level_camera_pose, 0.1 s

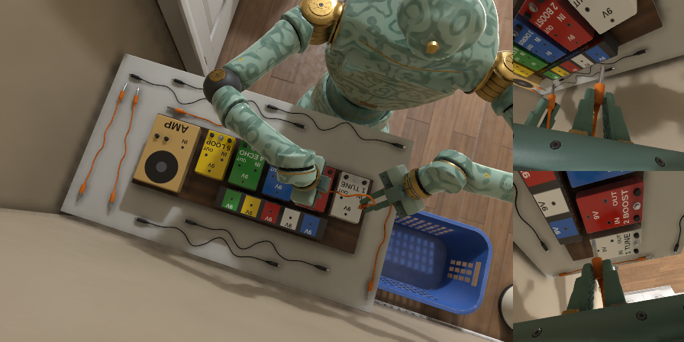R 154 918 112, 36 93 -13, 30 1 95, 13. L 276 914 76, -61 74 -27, 38 -2 -92, 12. Base. Camera 1944, 0 98 17, 100 0 0
R538730278536593487530501595013 L569729269439574473538498408012 B500500500

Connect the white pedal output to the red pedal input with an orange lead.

R541730280544586475549501587000 L568729272439575473538498408000
